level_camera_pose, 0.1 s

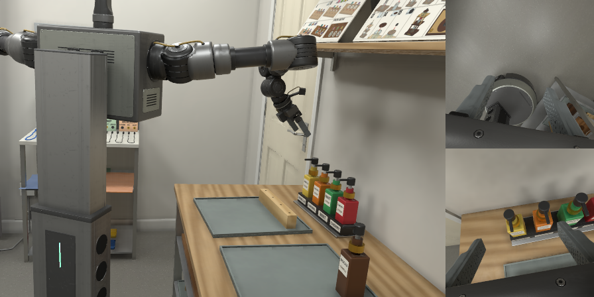R 324 275 1604, 62 77 17, 26 0 -97, 99. L -739 364 1881, 0 100 0, 89 0 47, 68. Base. Camera 598, 2 22 97, 100 -7 0
R581569651562577517526500403099 L315591720500600500589500547068 B500500500

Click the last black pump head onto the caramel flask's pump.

done
